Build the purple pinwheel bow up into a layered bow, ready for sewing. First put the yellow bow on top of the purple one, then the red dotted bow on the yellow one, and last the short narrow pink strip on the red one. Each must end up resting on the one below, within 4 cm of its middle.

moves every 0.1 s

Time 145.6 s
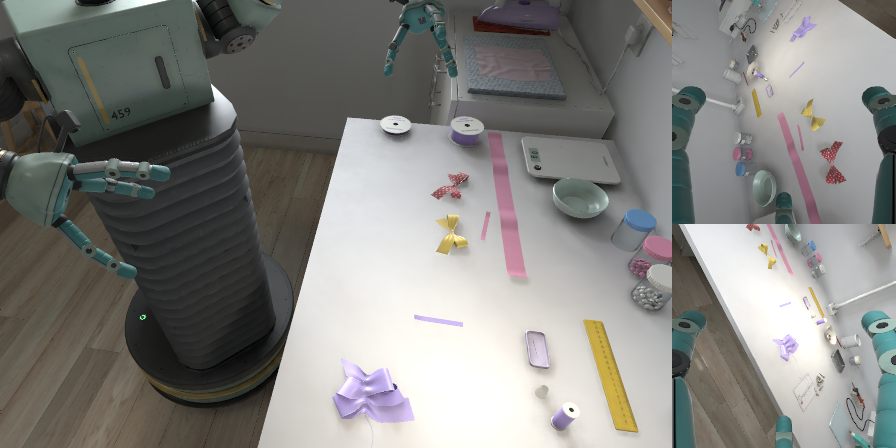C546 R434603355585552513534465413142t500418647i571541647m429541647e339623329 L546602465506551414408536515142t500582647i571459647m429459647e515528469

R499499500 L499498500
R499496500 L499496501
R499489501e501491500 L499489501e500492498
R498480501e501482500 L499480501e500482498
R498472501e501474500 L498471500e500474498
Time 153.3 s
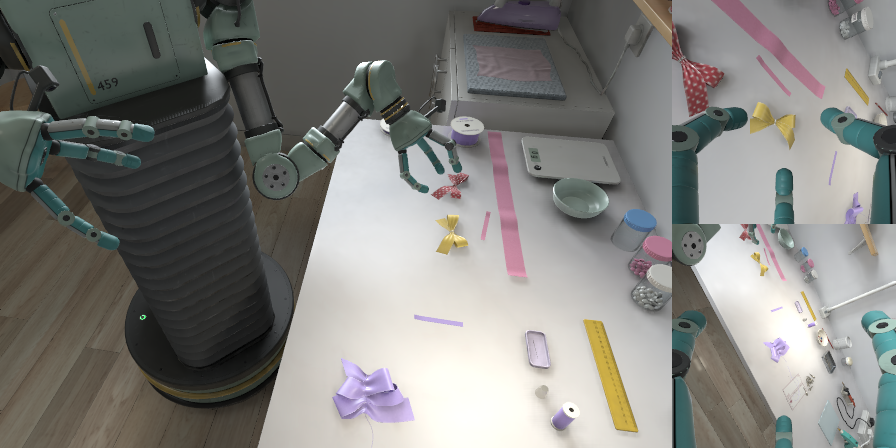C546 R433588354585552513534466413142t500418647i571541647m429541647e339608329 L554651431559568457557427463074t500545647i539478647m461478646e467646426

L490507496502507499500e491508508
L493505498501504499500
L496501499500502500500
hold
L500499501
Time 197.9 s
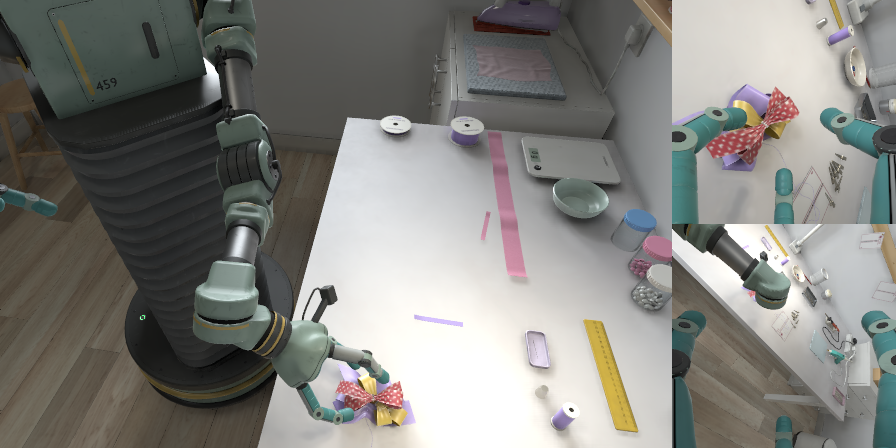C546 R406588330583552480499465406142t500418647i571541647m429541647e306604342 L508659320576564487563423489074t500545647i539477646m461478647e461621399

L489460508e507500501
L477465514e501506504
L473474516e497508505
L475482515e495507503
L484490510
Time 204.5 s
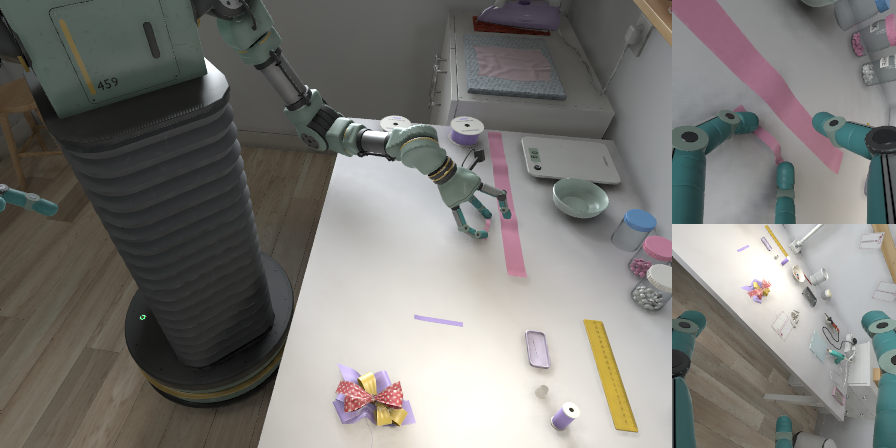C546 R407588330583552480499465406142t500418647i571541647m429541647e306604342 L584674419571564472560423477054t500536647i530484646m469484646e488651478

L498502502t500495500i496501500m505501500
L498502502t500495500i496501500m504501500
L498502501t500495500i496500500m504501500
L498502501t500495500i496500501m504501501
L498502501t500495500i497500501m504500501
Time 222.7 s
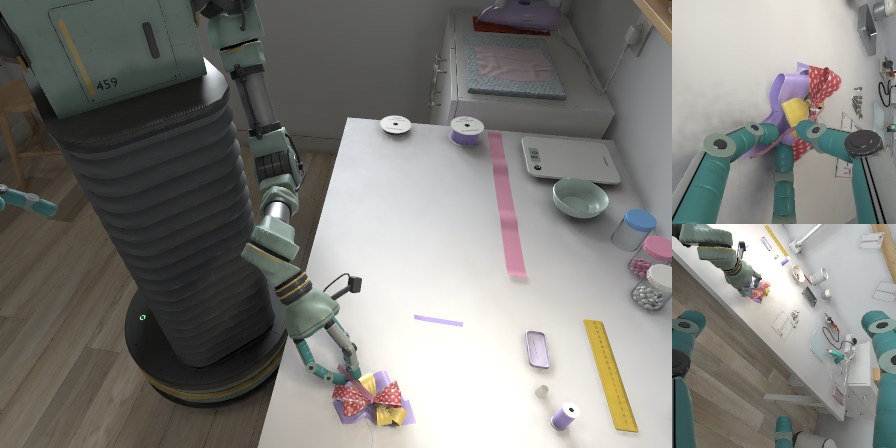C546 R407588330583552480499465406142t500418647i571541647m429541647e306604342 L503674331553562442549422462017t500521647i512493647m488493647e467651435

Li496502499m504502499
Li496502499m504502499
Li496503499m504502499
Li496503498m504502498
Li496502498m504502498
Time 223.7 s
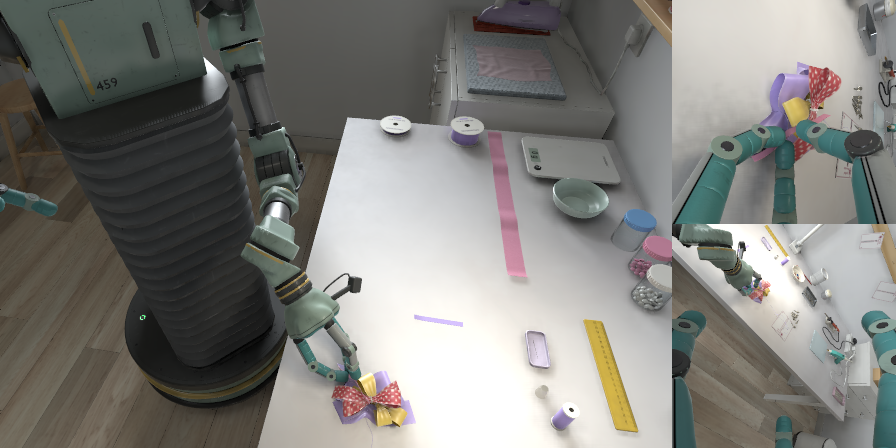C546 R407588330583552480499465406142t500418647i571541647m429541647e306604342 L503674331553562442549422462009t500521647i507497646m493497645e467651435

hold
hold
hold
hold
hold
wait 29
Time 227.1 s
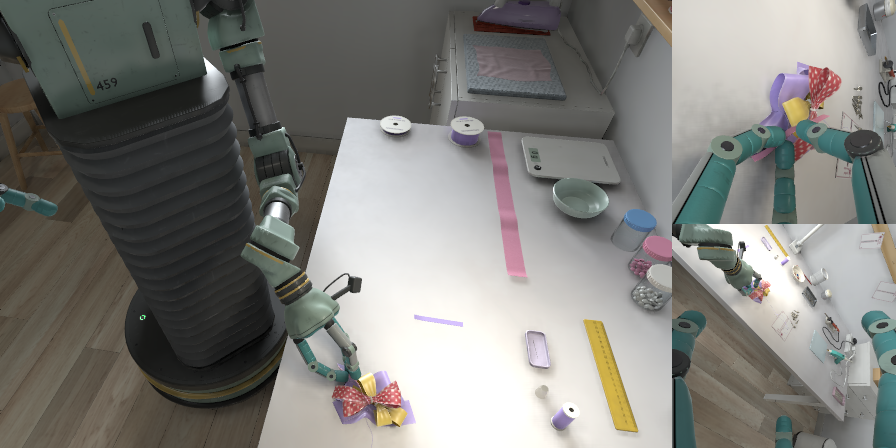C546 R407588330583552480499465406142t500418647i571541647m429541647e306604342 L503674331553562442549422462009t500521647i507497646m493497645e467651435

hold
hold
hold
hold
hold
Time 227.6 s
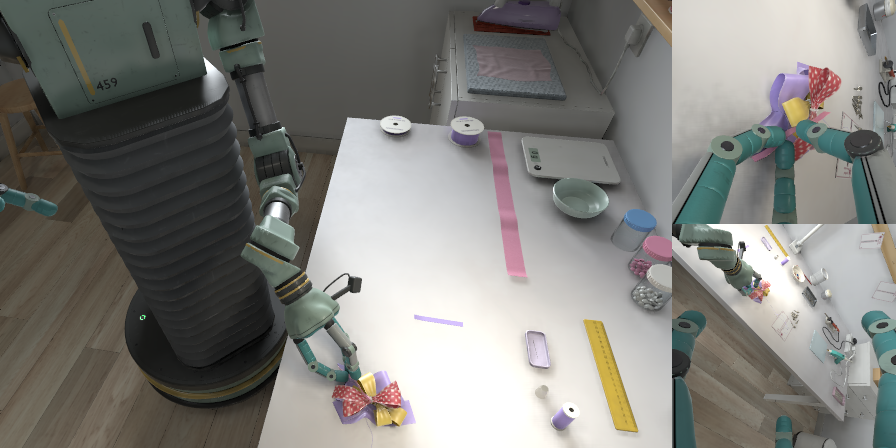C546 R407588330583552480499465406142t500418647i571541647m429541647e306604342 L503674331553562442549422462009t500521647i507497646m493497645e467651435

hold
hold
hold
hold
hold
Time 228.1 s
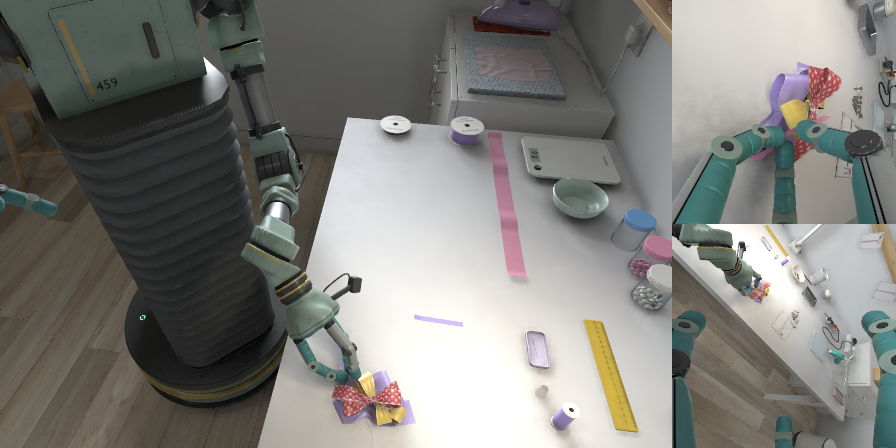C546 R407588330583552480499465406142t500418647i571541647m429541647e306604342 L503674331553562442549422462009t500521647i507497646m493497645e467651435

hold
hold
hold
hold
hold
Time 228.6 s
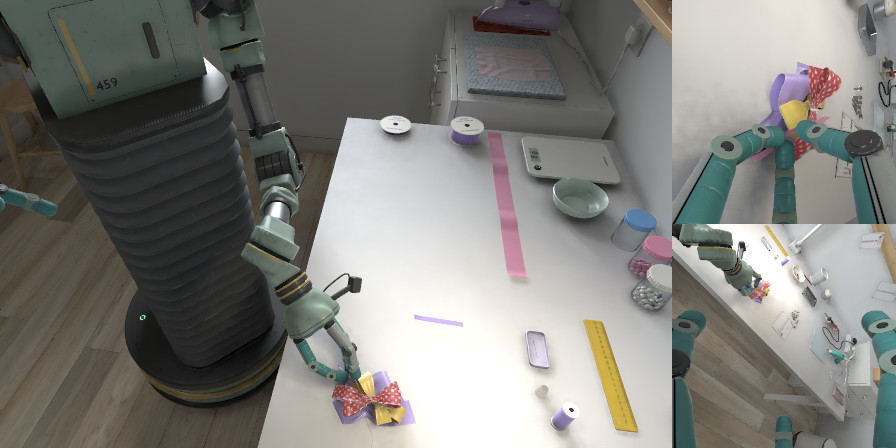C546 R407588330583552480499465406142t500418647i571541647m429541647e306604342 L503674331553562442549422462009t500521647i507497646m493497645e467651435

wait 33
L500492501
L501486500500499500500
L501481498500495500500
L501480497500489501500
L501482495500484502500
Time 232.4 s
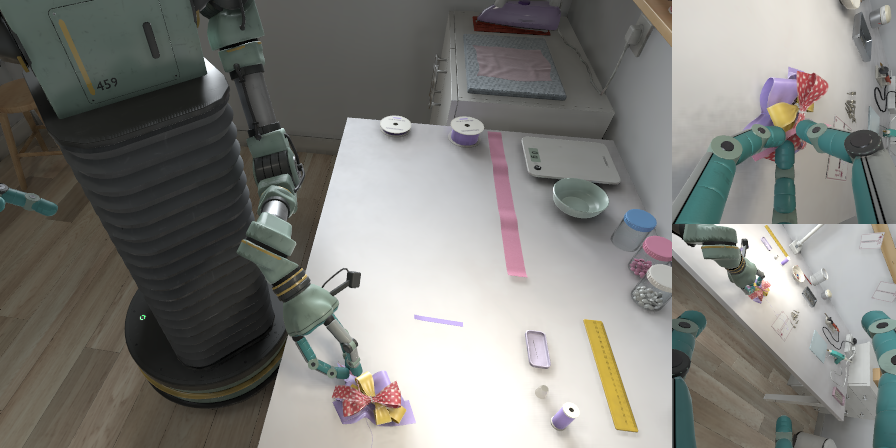C546 R407588330583552480499465406142t500418647i571541647m429541647e306604342 L504669331556562445552422464009t500521647i507497646m493497645e467649431

L502485494501481502500
L503489492501480502500
L503491491500479502500
L504493490500479502500
L504495489500479502500
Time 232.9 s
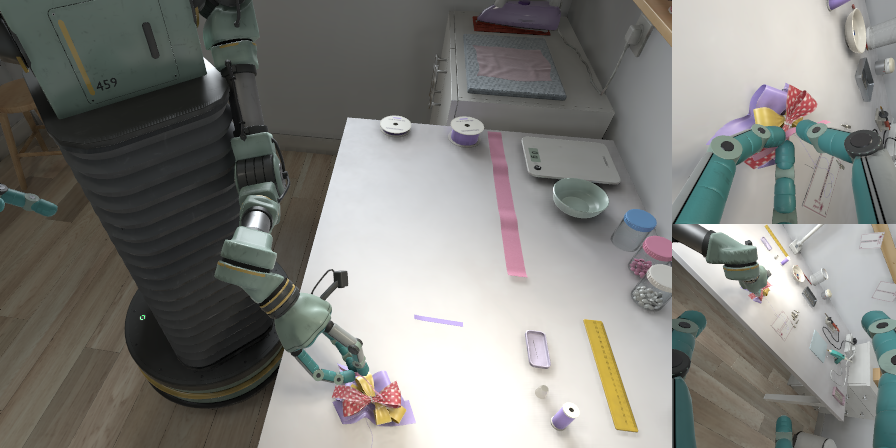C546 R407588330583552480499465406142t500418647i571541647m429541647e306604342 L505665327567564464562424481009t500521647i507497645m493497645e460641417

L504497488500479502500
L504499488500479502500
L504502487500483502500e500457462
L505505489500487502500e504459468
L504508493500492501500e505469478
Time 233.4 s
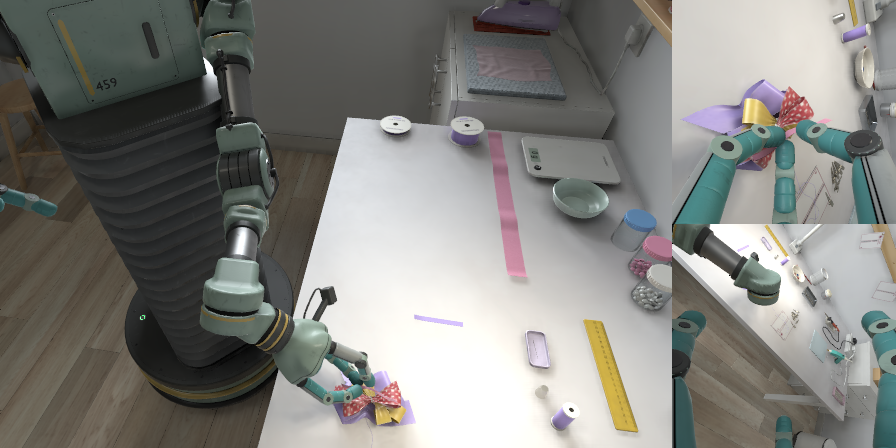C546 R406588329583552480499465406142t500418647i571541647m429541647e306604342 L507666322573566484567426499009t500521647i507497645m493497645e458626402

L503509497e503479486
L501506500
hold
L500499502
hold
hold
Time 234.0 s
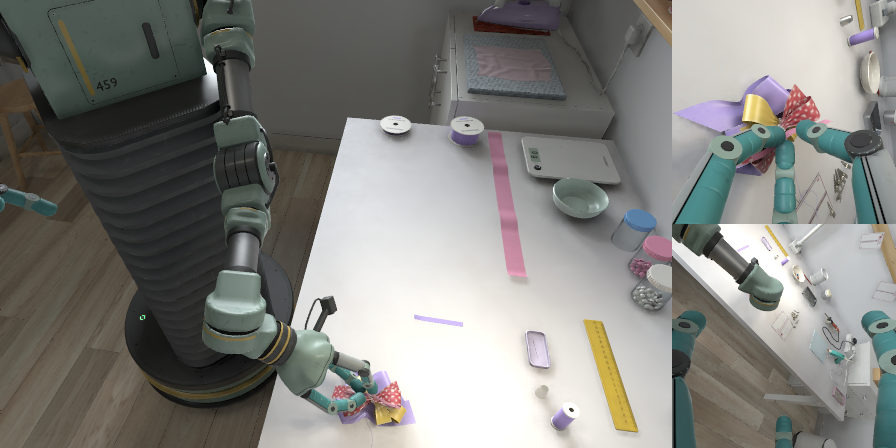C546 R406588330583552480499465406142t500418647i571541647m429541647e306604342 L508669321573567486567426501009t500521647i507497645m493497645e459621399

L500498502497497502500
L500498502494493504500
L500497502492490505500
L500497503492489505500
L500498503492489505500
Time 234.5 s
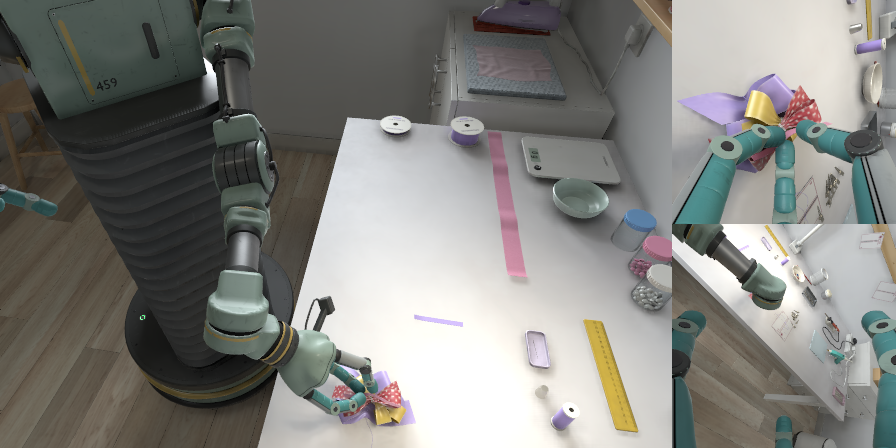C546 R407588330583552480499465406142t500418647i571541647m429541647e306604342 L508668320571569488570430514009t500521647i507497645m493497645e459619398

L500498503492489505500
L500498502491489505500
L500498503492490505500
L500498503495493503500
hold
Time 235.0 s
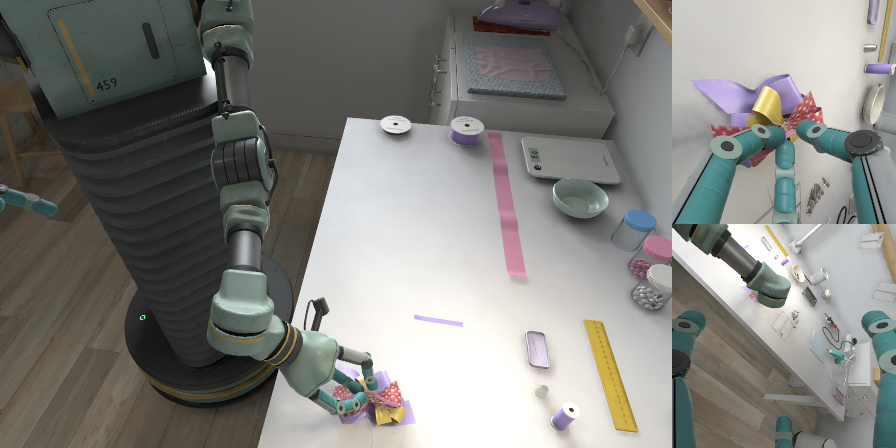C546 R407588330583552480499465406142t500418647i571541647m429541647e306604342 L508669321568573491571437531009t500521647i507497645m493497645e459617396

hold
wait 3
L499497503
hold
hold
hold
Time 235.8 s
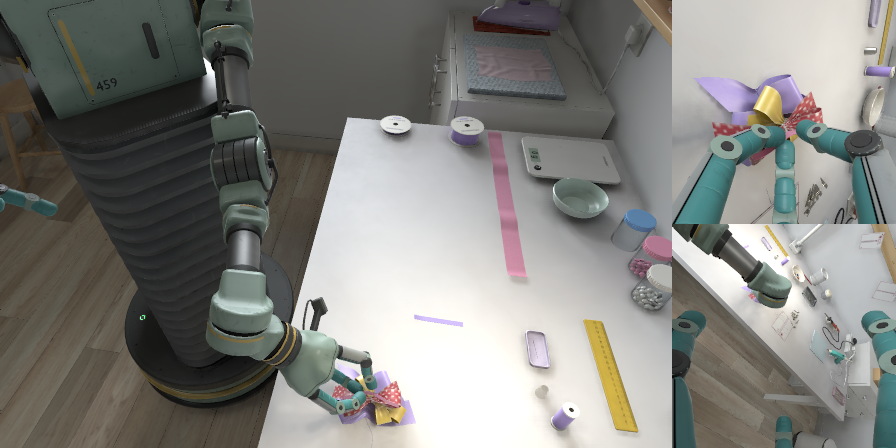C546 R407588330583552480499465406142t500418647i571541647m429541647e306604342 L508668321568573491571438533009t500521647i507497645m493497645e459616396

L500498504499500498500
L499498504499500495500
L499498504498500493500e500503502
L499498504499500493500e501501501
L500498504499500492500
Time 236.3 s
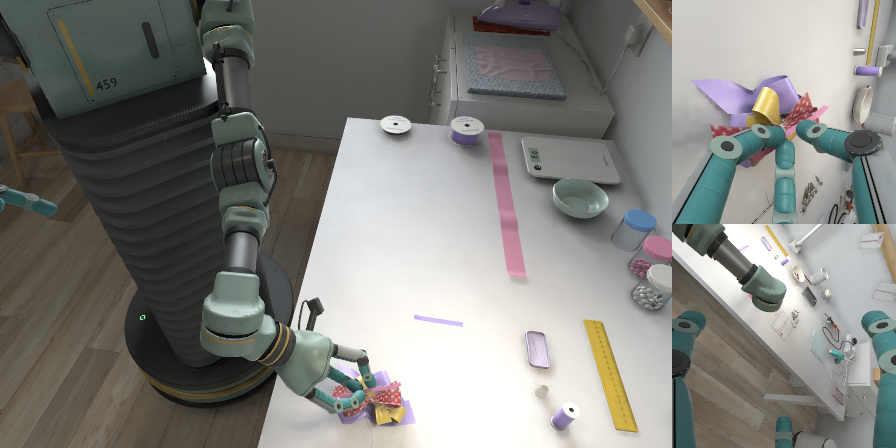C546 R406588330583552480499465406142t500418647i571541647m429541647e306604342 L507668321573568490567434534008t500521647i507497645m493497645e459618397

L500499504499500493500
L499498503499500495500
hold
hold
hold
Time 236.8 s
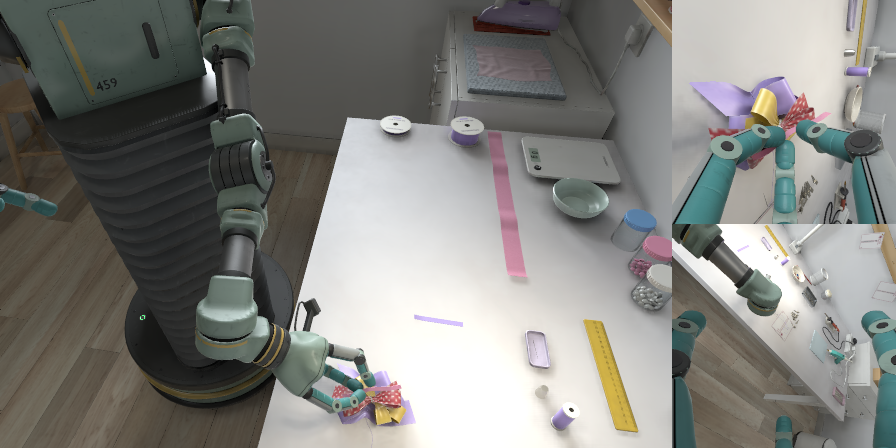C546 R406588330583552480499465406142t500418647i571541647m429541647e306604342 L507668321577563490562430534008t500521647i507497645m493497645e458619397

hold
hold
hold
hold
hold
